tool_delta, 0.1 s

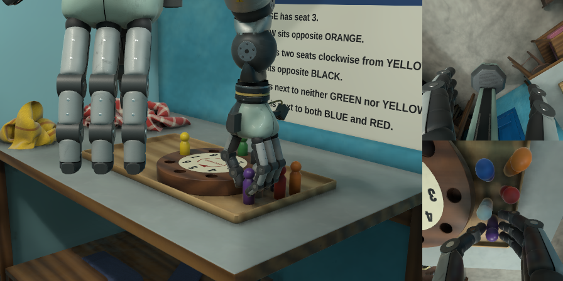R 71 312 923, -1 100 0, 76 1 -65, 22, tips 0 -21 145, 23 18 147, 0 19 147, -23 18 147. L -76 106 450, 0 100 0, 1 0 100, 126, tips 0 76 145, 23 -74 147, 0 -74 147, -23 -74 147. Camera 359, 0 25 97, 100 -1 0

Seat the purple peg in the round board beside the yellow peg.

R500500500500500500496t500503500i500499500m500499500r500499500 L500500500
